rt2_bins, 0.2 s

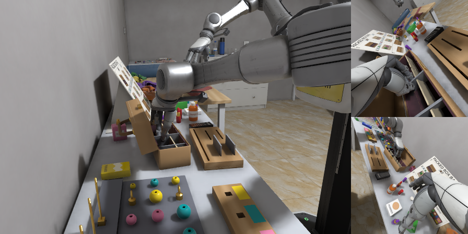R 422 -392 204, 0 0 -100, 82 57 0, 104, tips 9 -10 133, 25 112 135, 7 113 135, -11 113 131. L 642 11 58, 17 -4 -98, -7 100 -5, 0, tips 17 -44 134, 26 -59 135, 7 -59 135, -11 -47 60. Base. Camera 698 730 354, -13 -94 -31, -99 15 -3

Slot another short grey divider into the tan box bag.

0 128 128 128 128 128 128 0 128 128 128 128 128 128 128 128 128 128 128 128 128 128 126 128 128 128 255 128 128 128 128 128 128 128 128 128 128 128 128 128 128 128
